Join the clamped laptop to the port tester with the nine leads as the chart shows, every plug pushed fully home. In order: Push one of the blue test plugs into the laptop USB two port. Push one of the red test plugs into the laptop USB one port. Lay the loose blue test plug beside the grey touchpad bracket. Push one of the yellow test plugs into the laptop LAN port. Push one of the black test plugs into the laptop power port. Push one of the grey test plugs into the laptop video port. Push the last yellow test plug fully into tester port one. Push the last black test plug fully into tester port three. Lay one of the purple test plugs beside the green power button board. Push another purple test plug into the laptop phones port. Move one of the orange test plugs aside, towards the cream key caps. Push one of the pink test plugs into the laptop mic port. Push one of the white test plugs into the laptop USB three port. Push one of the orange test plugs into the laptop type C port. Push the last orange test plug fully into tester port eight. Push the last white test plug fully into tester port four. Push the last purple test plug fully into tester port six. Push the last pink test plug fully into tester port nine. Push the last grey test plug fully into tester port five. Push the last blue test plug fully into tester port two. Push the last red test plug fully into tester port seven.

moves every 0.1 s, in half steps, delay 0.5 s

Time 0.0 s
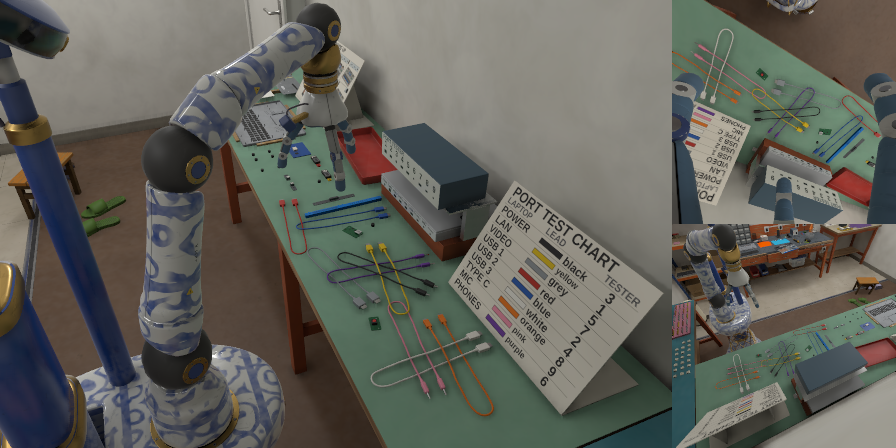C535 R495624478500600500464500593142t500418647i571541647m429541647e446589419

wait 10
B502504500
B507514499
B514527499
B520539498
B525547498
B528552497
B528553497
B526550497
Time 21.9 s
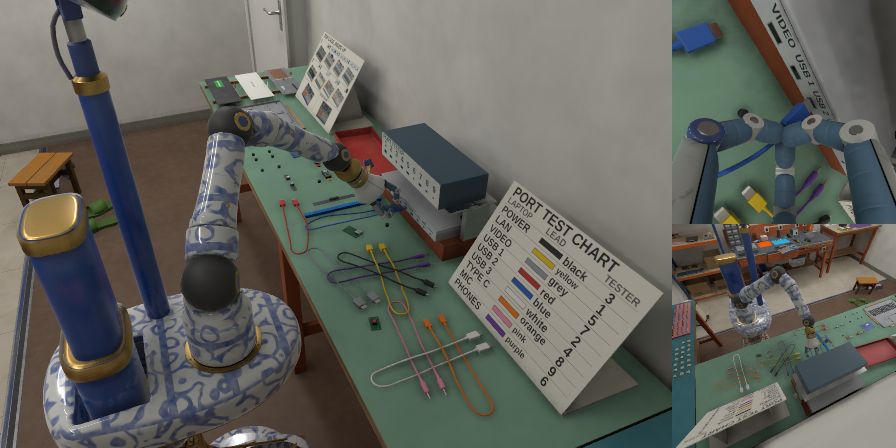C535 R537714572561578517565464433000t500492633i505503631m492506634e443624519

R518500506
R521500506m525485473
R519500505
R500500500
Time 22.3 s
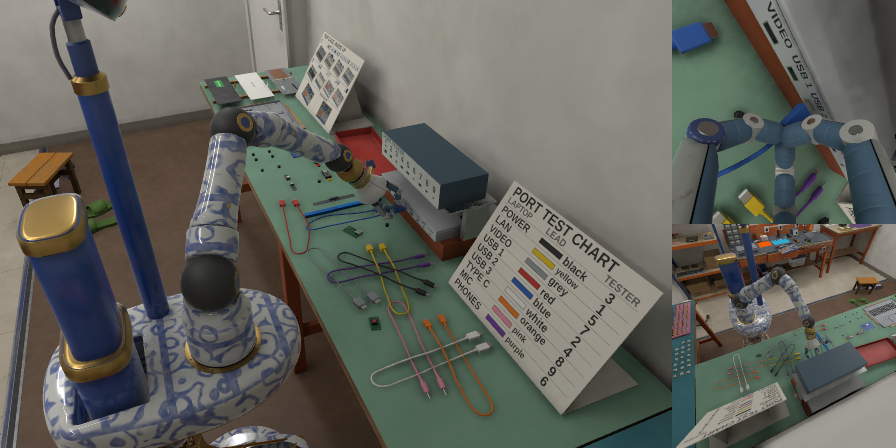C535 R538715572561578517565464433000t500492633i505503631m492506634e445624519

hold
hold
hold
hold
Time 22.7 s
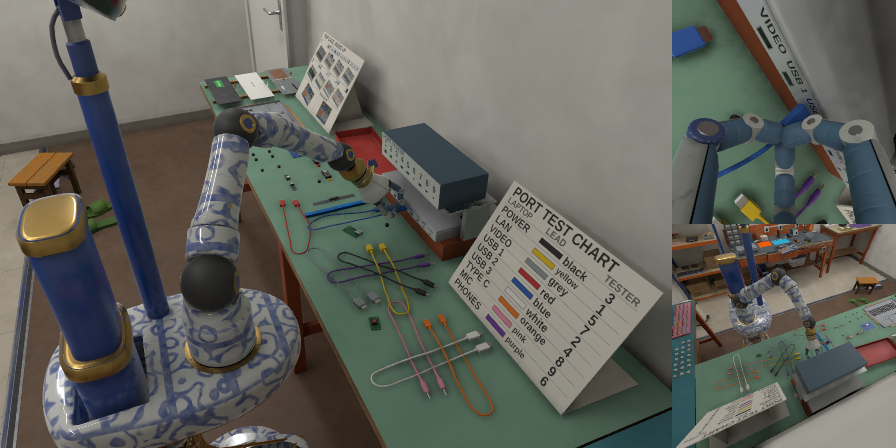C535 R540715572561578516565464433000t500492633i505503631m492506634e446625519

R503500500
R503498500
R501498498
R500498497
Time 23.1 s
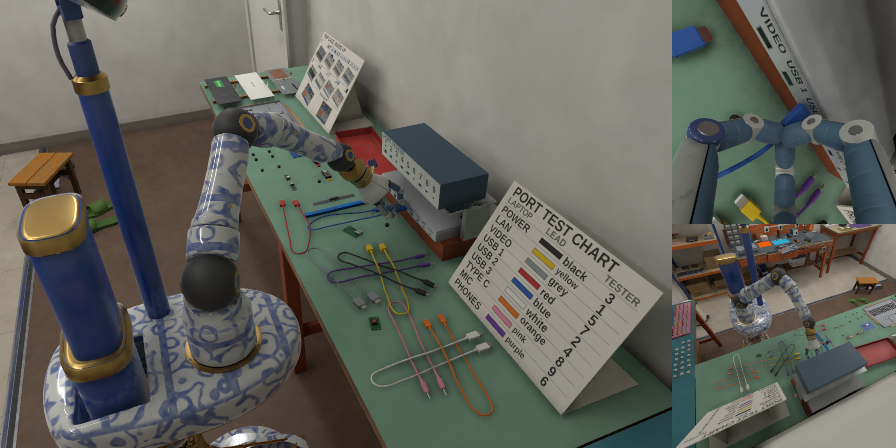C535 R540715572561577517565464433000t500492633i505503631m492506634e445625519

R497500498
Rt500517486i482489482m521487479
Rt500516487i483489483m520487480
Rt500518485i481488481m522486477
Ri480488480m523486476
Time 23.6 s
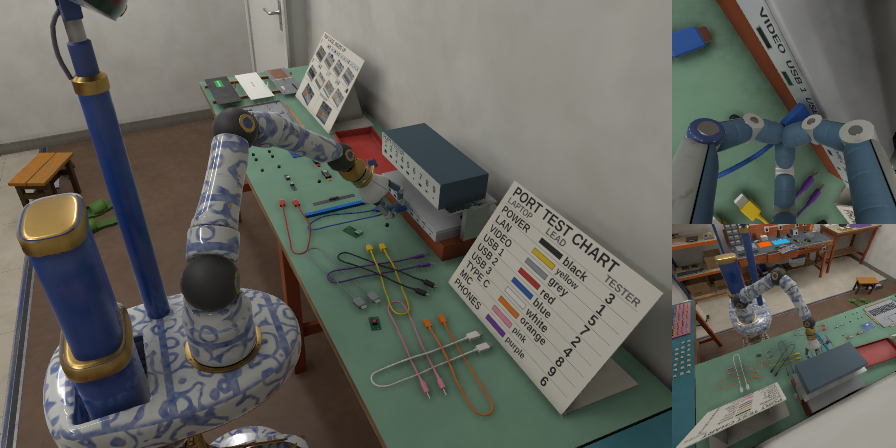C535 R540715572561577517565464433000t500492633i505503631m492506634e445625519

Rt500512489i486492486m517489483
Rt500502495i498498496m505496493
Rt500495499i506503501m497500499
R498500499t500495499i507504501m496501499
Rt500495500i507504502m495502500
Ri504502501m497501500
Rt500500501
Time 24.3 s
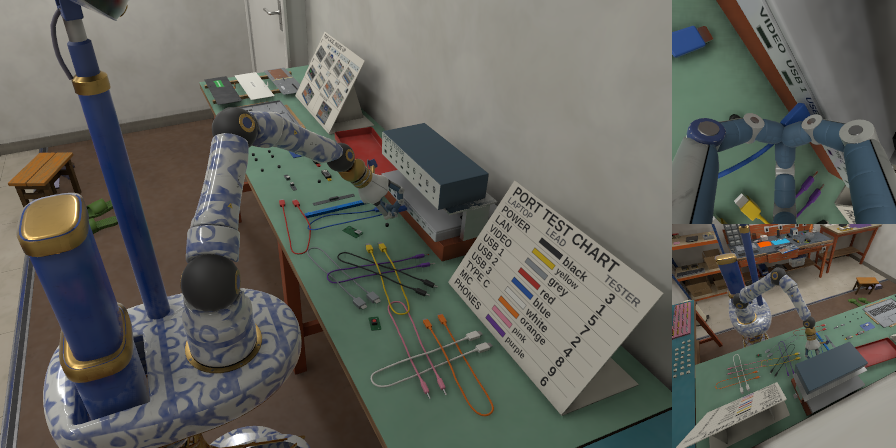C535 R540715572561577517565464433000t500492633i505503631m492506634e445624519

R498496499
R496488499t500501500
R493476499t500498500i502501500m498501500
R488462499
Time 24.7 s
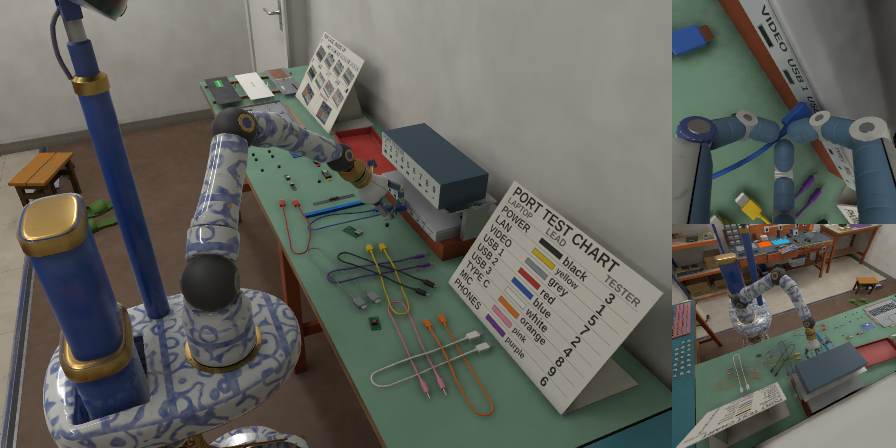C535 R539715572561578517565464433010t500486632i511507632m489507632e445624519

R484454498
R482456496
R485464496
R491480498
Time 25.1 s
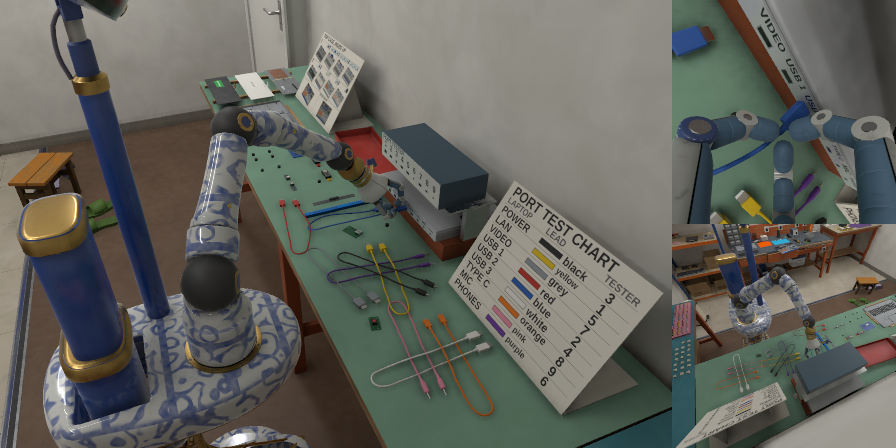C535 R539713572561578517565464433011t500487633i512507632m488506632e445624519

hold
hold
hold
R478502503500488500500
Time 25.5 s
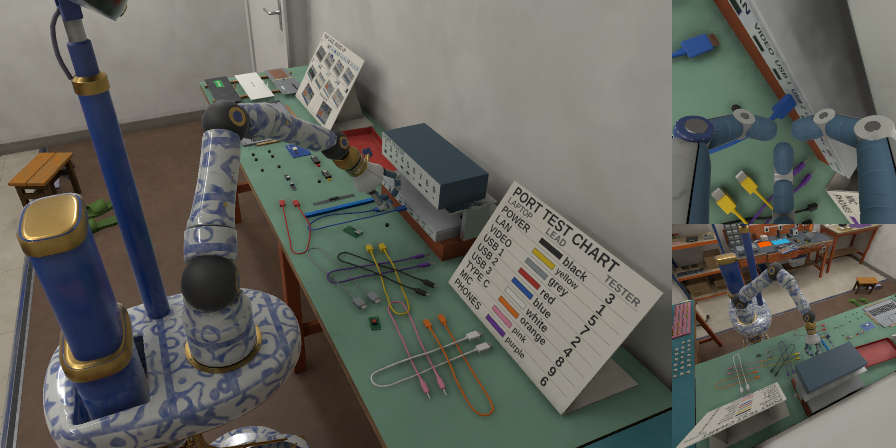C535 R536704572561577517565464433015t500484633i514508632m486507632e442619516

R453504509502474501500
R429506513500458503500
R415508518499448504500
R406510520498442506500
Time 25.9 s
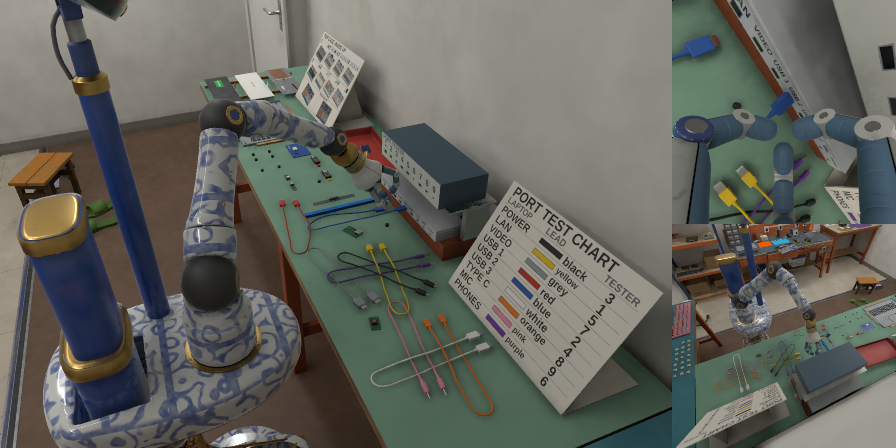C535 R535703571561578517565464433015t500484633i514508632m486507632e440618515

R403510521498440506500
R402510522498440506500
R399508522498440506500
R399508522498438506500
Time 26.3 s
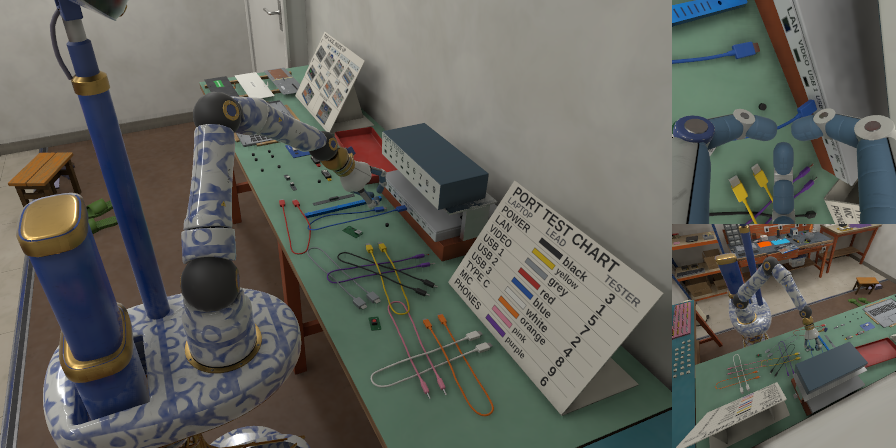C535 R524704574555578530578464448015t500484633i514508632m486507632e439612510

R402508522498438506500
R402508525496438505500
R402510525495438506500
R403514526495440506500
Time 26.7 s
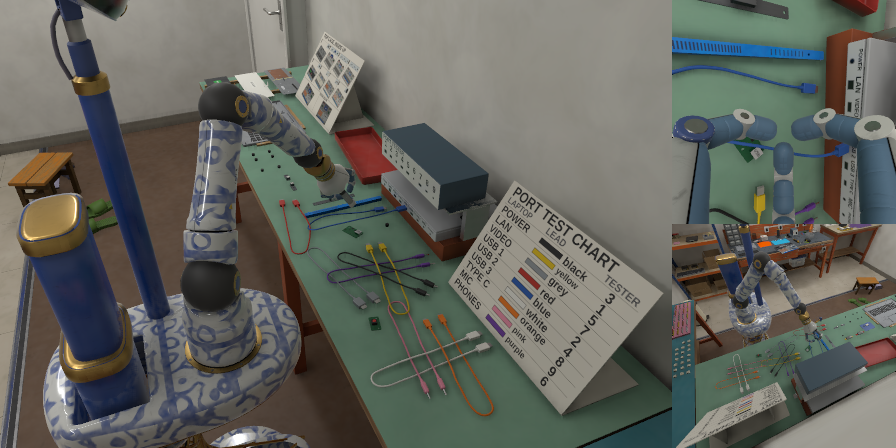C535 R503707579536580547593467486015t500484633i514508632m486507632e446603499

R411516529496444505500
R431524530498458503500
R456528527499474504500
R478520516
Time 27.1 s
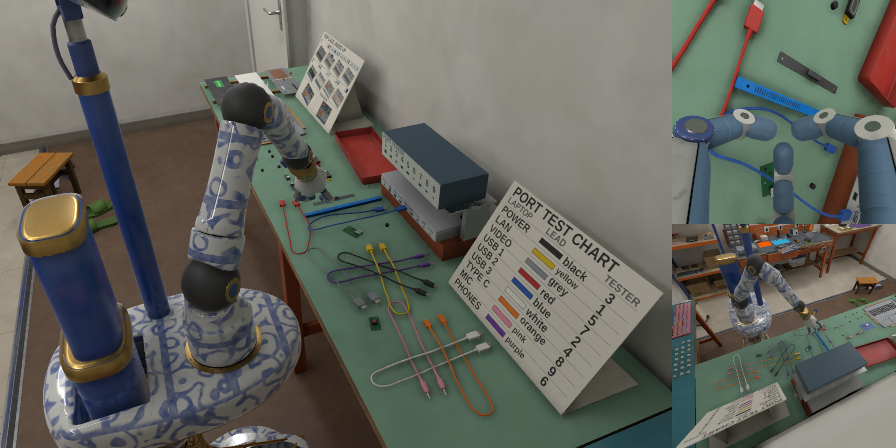C535 R482709584512582556591469527015t500484633i514508632m486507632e458601492

R493508505500496503500
hold
hold
R489514517
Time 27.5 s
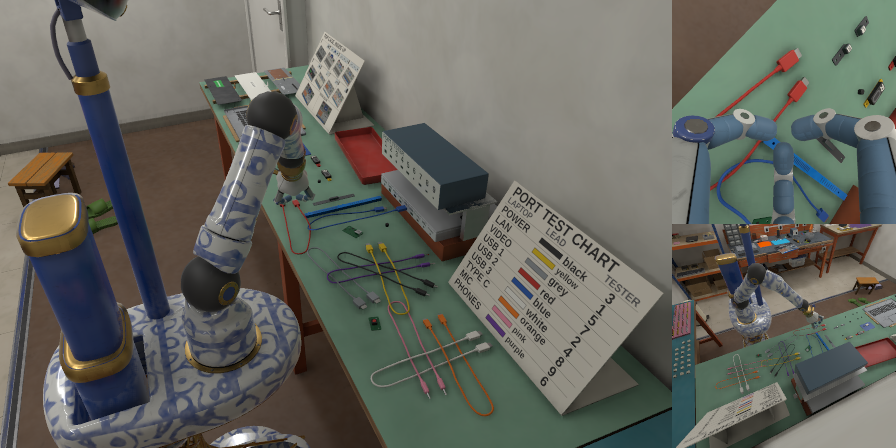C535 R464713590491584554577472557015t500484633i514508632m486507632e470606494

R476528534500502500500
R463546550
R461554553
R474556540500502500500
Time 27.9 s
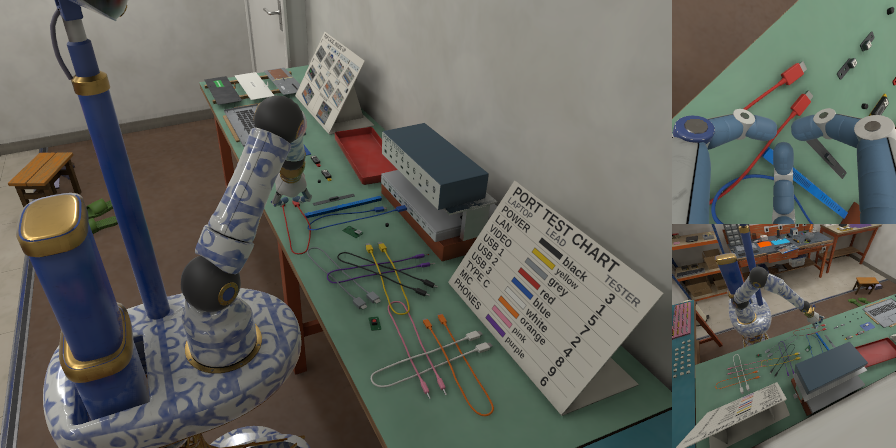C535 R463715592488584553575473560015t500484633i514508632m486507632e472609496

R488546521
R498526506
hold
hold
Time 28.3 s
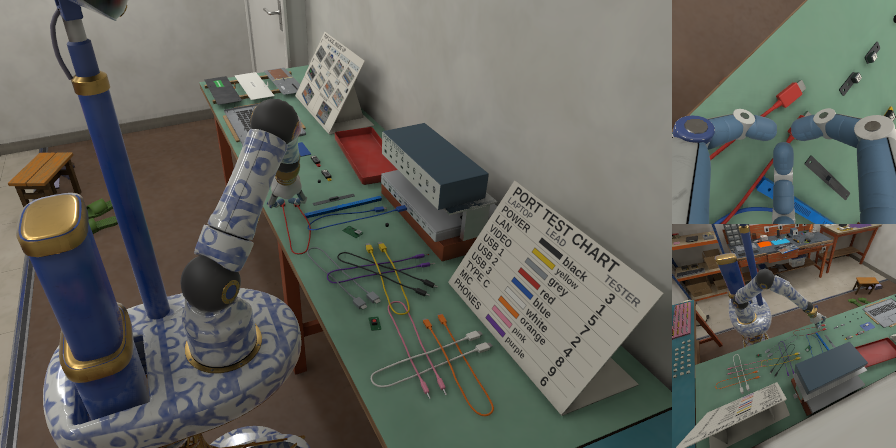C535 R457721599488584553576473559015t500484633i514508632m486507632e469614503

Rt500503500i498499500m502499501
R500506500t500505500i496498500m503498501
hold
Rt500505500i496498500m504497500
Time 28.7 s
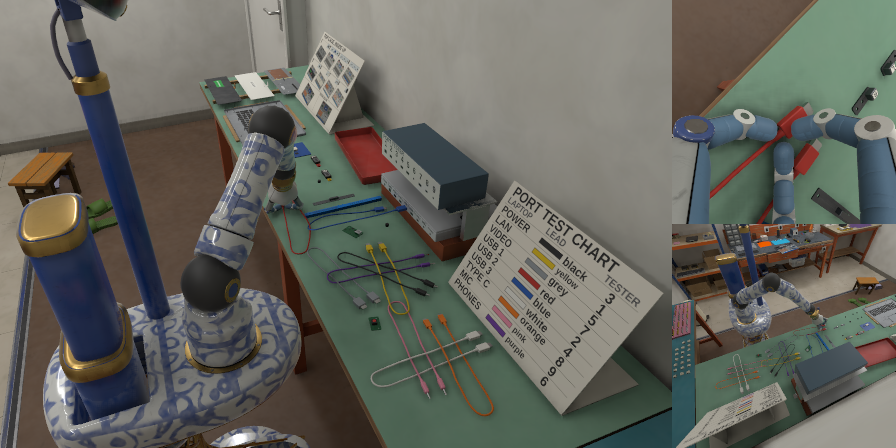C535 R455729604489584553576473559015t500485632i514508632m487508632e466621511

Rt500505500i496498500m504497500
Ri496498500m504497500
Ri498499500m502498500
Rt500507495i490494493m510493492
Rt500515488i481489483m519488482
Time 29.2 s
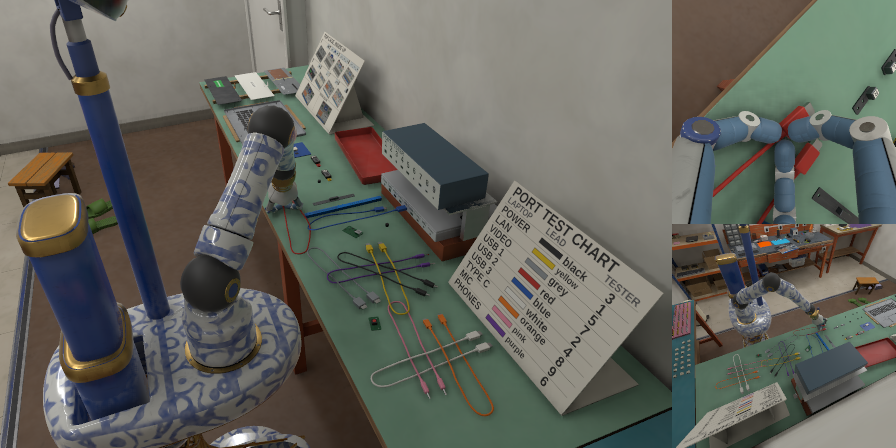C535 R455729604489584553576473558008t500489632i511506633m489507633e466621511

Rt500520483i476486475m525485473
Ri479487478
hold
hold
R499498502m524484474
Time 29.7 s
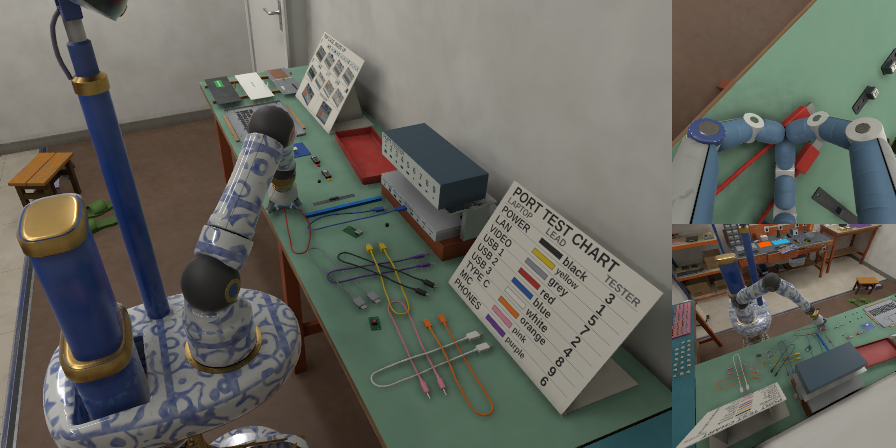C535 R455729604489584554576473558004t500492633i509505633m491506634e466620511

R499492502
R500484500t500518485i480488480m522485476
R500476497t500515488i484490485m518487481
R498474499i484490486m518487482
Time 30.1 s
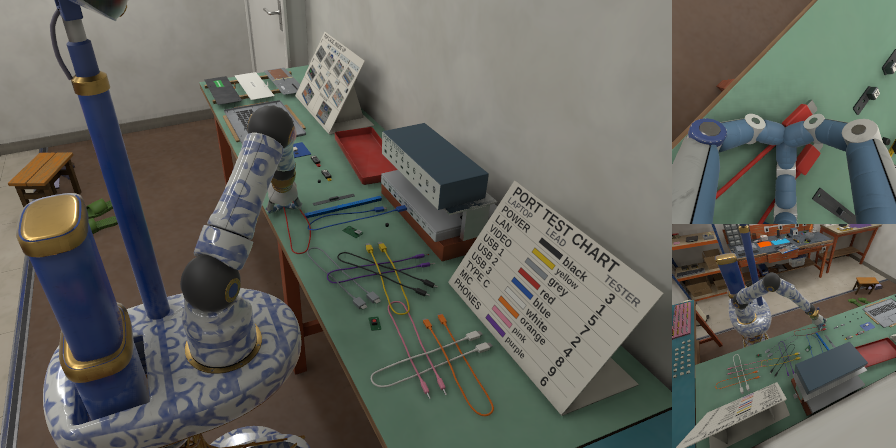C535 R455729603489584553576473558000t500493633i506504631m493507633e466621511

R500476500
R502486501
R501494498
R500498500
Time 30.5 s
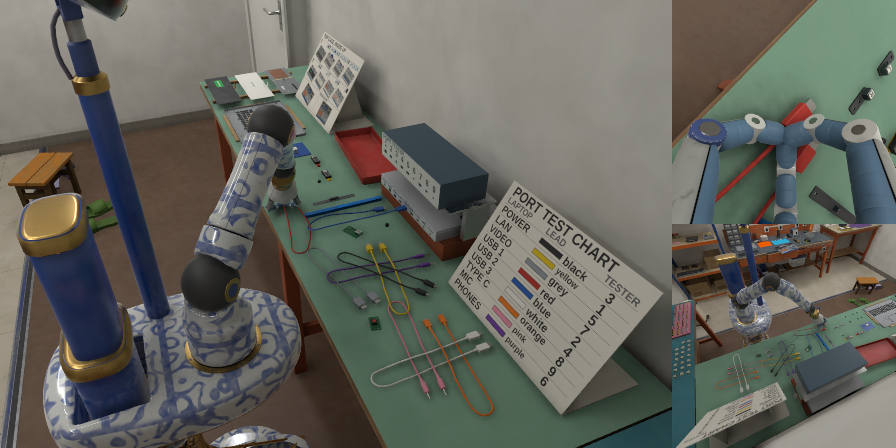C535 R455727604489584553576473559000t500493633i506504631m493507634e466620510

hold
R500496500
R501474498500502500500
R508448496500506500500
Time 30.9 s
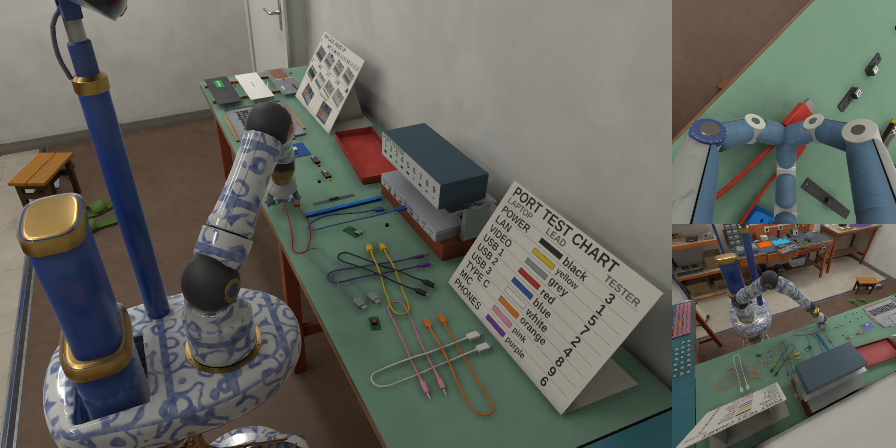C535 R455723604489584553576473559000t500493633i506504631m493507634e466617509

R525426487501516498500
R547416479503530500500e471446452
R565422469503544500500t500516487i483489484m519486480e460446451
R578436465503552500500t500517485i481488481m521485477e446452458
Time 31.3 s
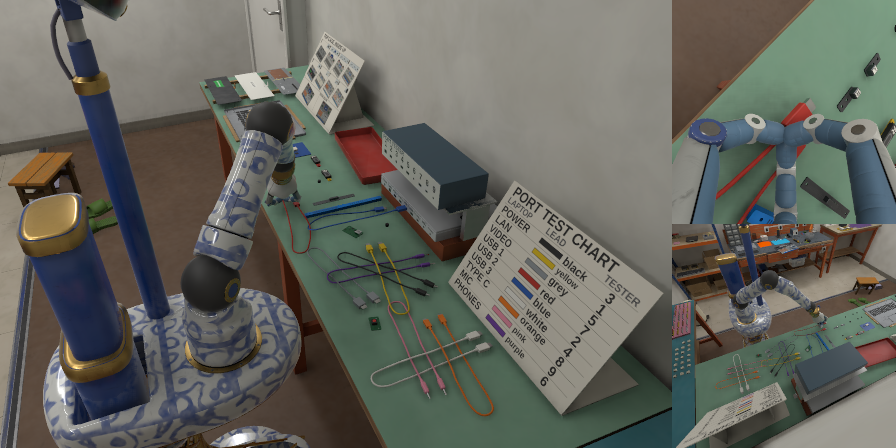C535 R455723604489584553576473559000t500493633i506504631m493507634e466617508

R581454464501556498500t500519483i479487478m523484474e440464473
R585468462501558498500i478487477m524484472e437478486
R587484464501560498500t500520483m524484473
R587492464502560497500
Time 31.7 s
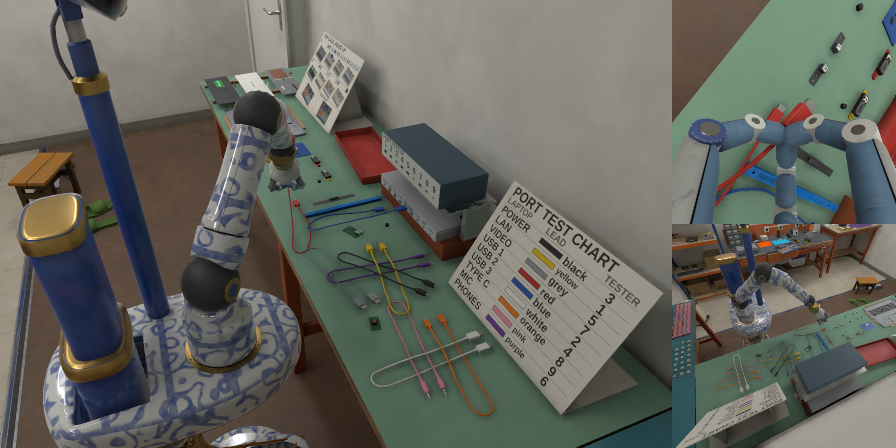C535 R462707601498583556585472545000t500493633i506504631m493507634e462609501

R588498465502560497500
R590502463501560496500
R590506463501560496500
R588510465502558494500
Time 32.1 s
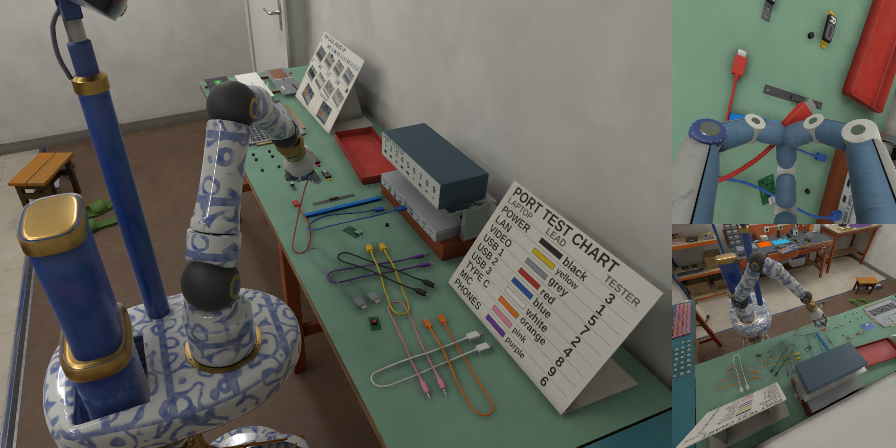C535 R478699594517582554595472514000t500493633i506504631m493507634e451601495

R587514466502558494500
R582516470499554494500
R567516476499544494500
R549514480500534497500
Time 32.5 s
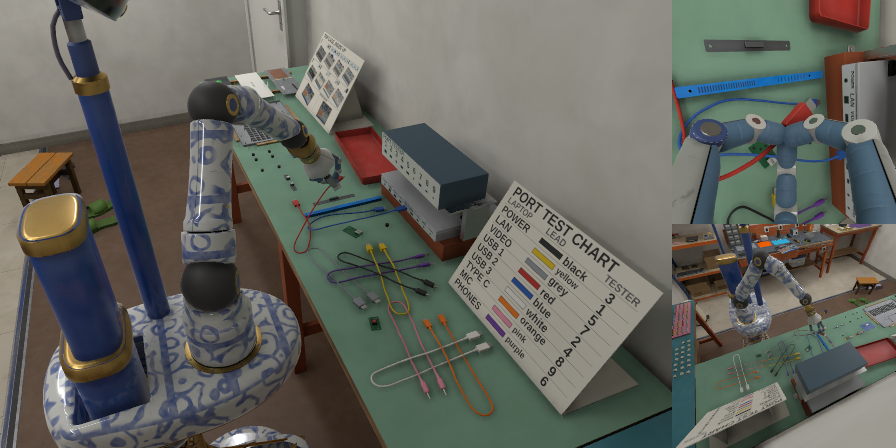C535 R499698585541581542590471469000t500493633i506504631m493507634e441602498

R527508488500518497500
Rt500517486i481488482m521485478
Rt500515488i483489485m518486481
hold
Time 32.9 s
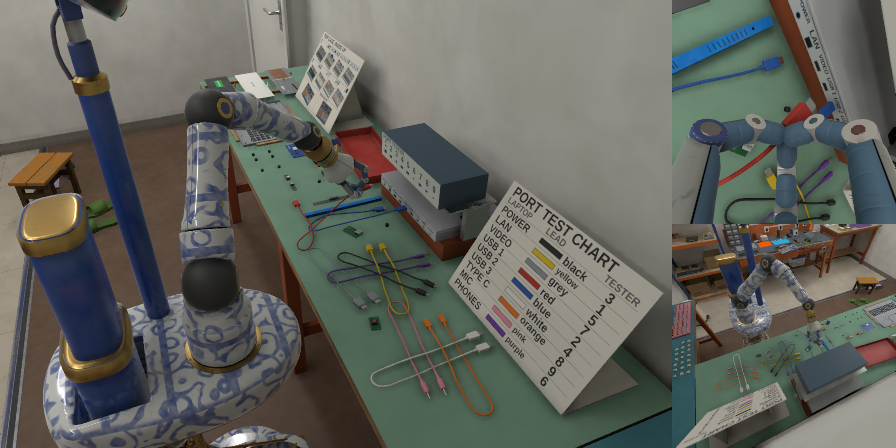C535 R516701577556580523571469437000t500493633i506504631m493507634e436609507

R502502501500502500500
R509514505
R520530510502502501500
R533546516502502504500
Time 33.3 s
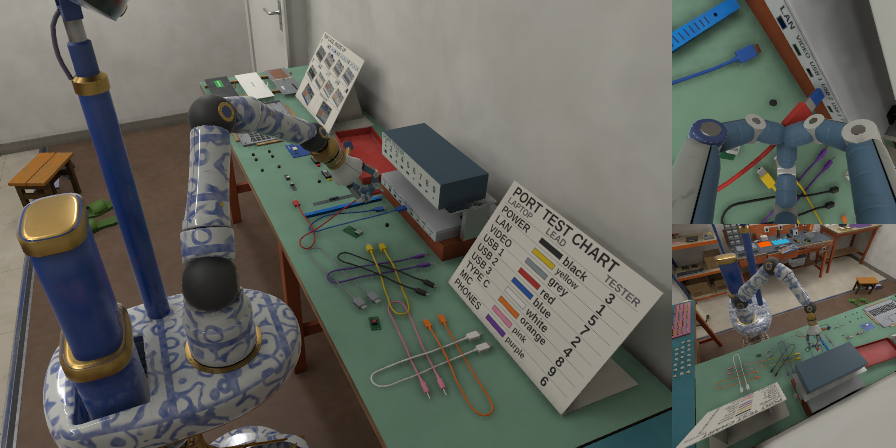C535 R521702575559579517563468429000t500493633i506504631m493507634e436614511

R540552516502504504500
R540542516t500517486i481488482m521485478
R532526515502500501500t500519484i479487479m523484475
R521510509502500501500t500520482i478486476m524483472
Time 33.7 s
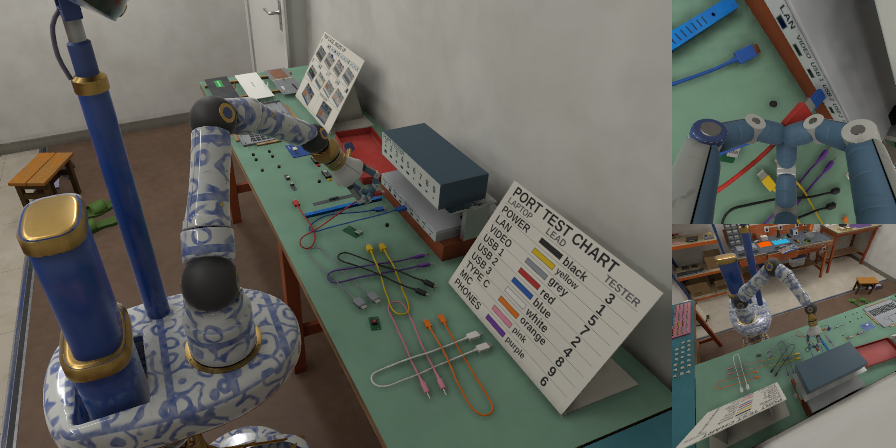C535 R522704576559579516562468428000t500493634i506504631m493507634e436615512

Rt500519483i479487478m523484474
Rt500516487i483489484m519486480
Rm519486481
hold
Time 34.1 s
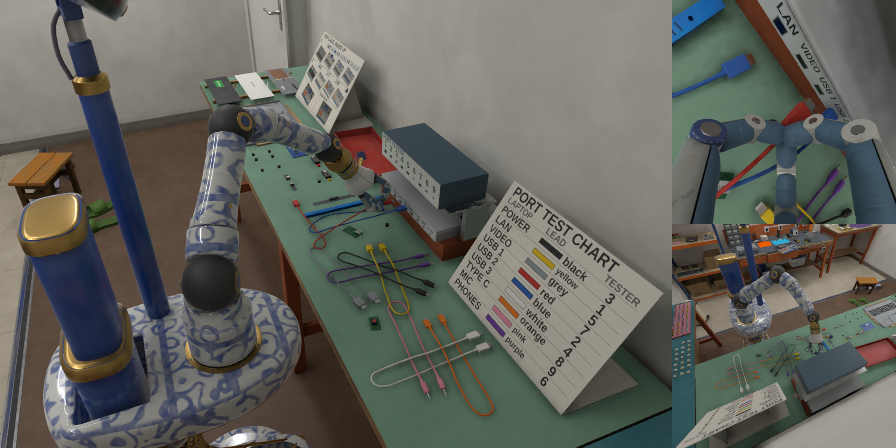C535 R529713579558580516561470427000t500493634i506504631m493507634e444622518

R504498498504500501500
R507498498506498499500
R508500499506498499500
R509500502
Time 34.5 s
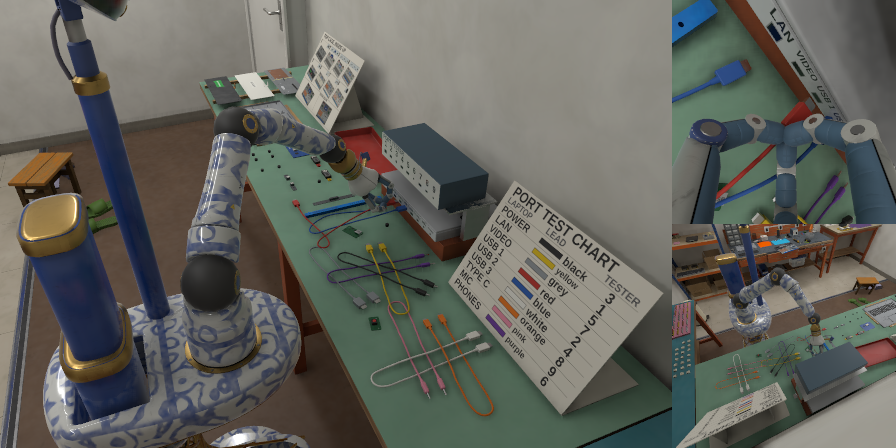C535 R532714580557580516561471427000t500493634i506504632m493507634e446624519

R509502502
R508504499
R509502502
R510500503i482489483m520486479
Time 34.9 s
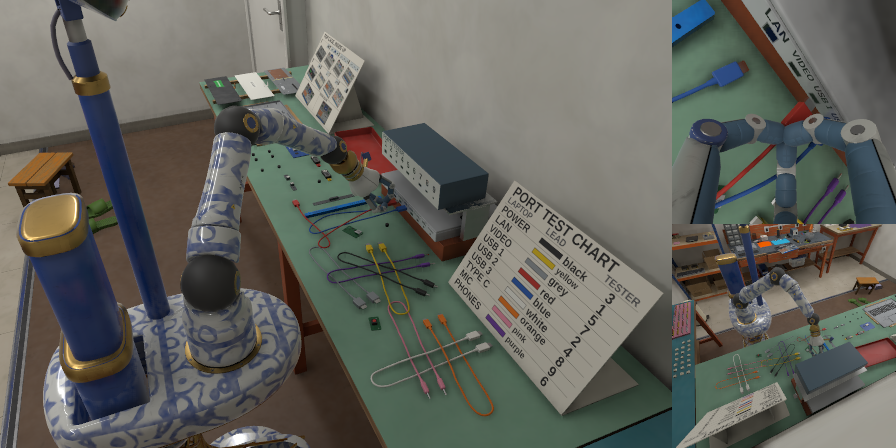C535 R533714580557580518562473426000t500493634i506504632m493507634e447623518

R512500504t500518484i480488480m522485476
R515500504t500520483i478487478m524484473
R516500505t500521481i477486476m525483471
R519500508
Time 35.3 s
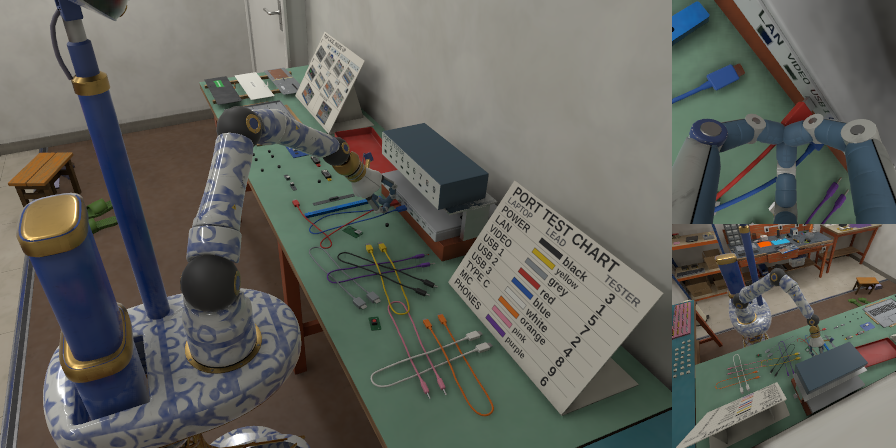C535 R534715580557580519562473426000t500493634i506504632m493507634e448624518

R522500507
R502500501500500500500
hold
R503502500
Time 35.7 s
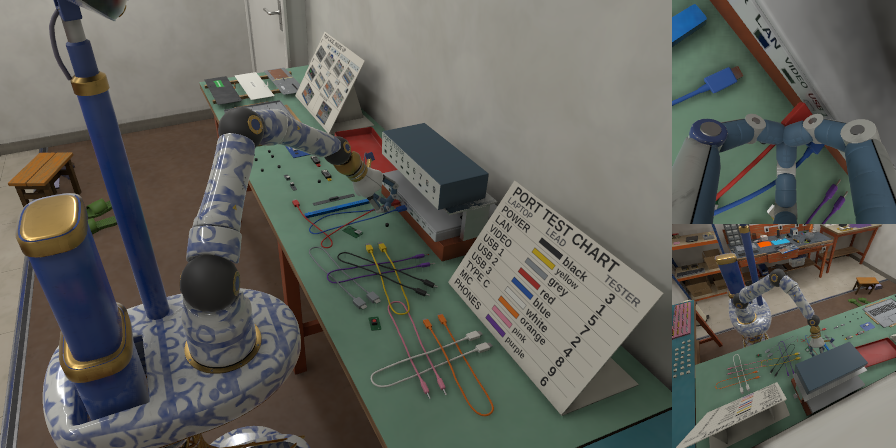C535 R535715580557580519562473426000t500493634i506504632m493507634e449624519

R503500500
hold
hold
R501500498
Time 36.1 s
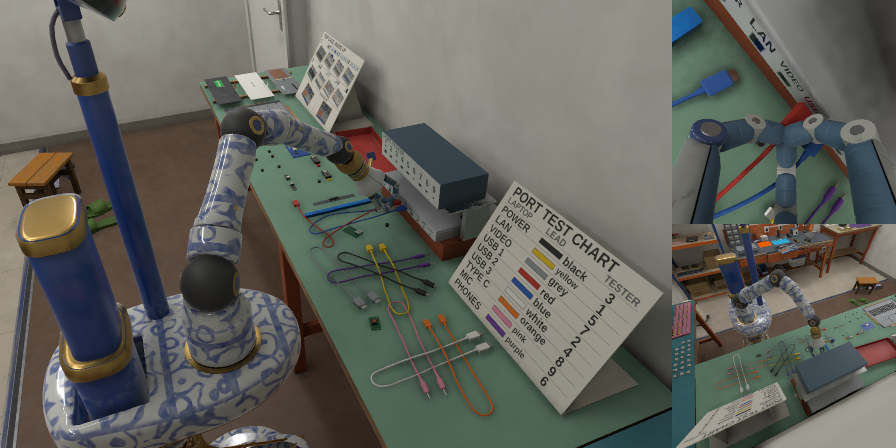C535 R536715581557580519562473426000t500493634i506504632m493507634e450625519

R498500499
Rt500519483i479487478m523484474
Rt500516487i483489484m519486480
R498500499
Rt500517485i481488481m521485477
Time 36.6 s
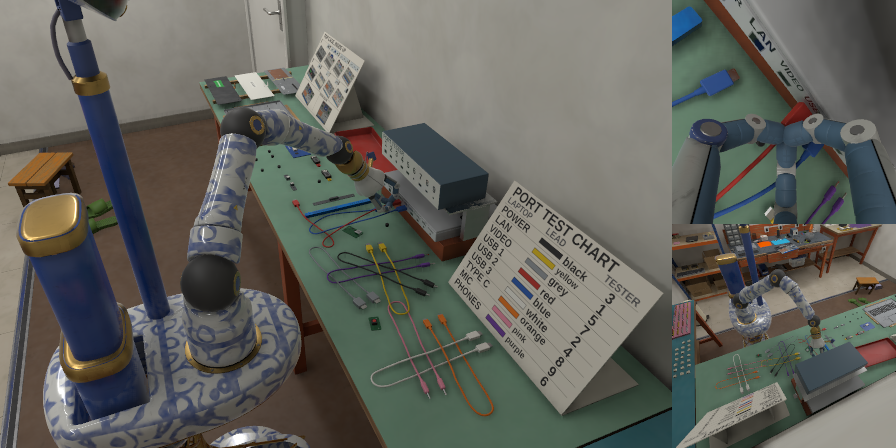C535 R536715581557580519562473426000t500493634i506504632m493507634e450625519

Rt500516487i483489484m519486480
Rt500511490i488492489m514489485
Rt500501495i498498496m504495493
Rt500495498i505502500m496499497
Rt500494499i506503501m495500498
Rt500494500m494501499
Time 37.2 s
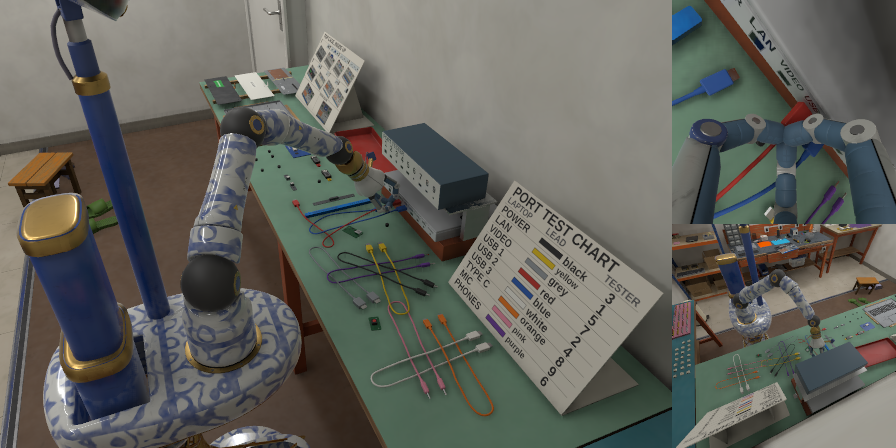C535 R536715581557580519562473426000t500493634i506504632m493507635e450624519

Rt500497501m495501501
hold
R498498499
R497490498t500501500
R494478498t500498500i502502500m497502501
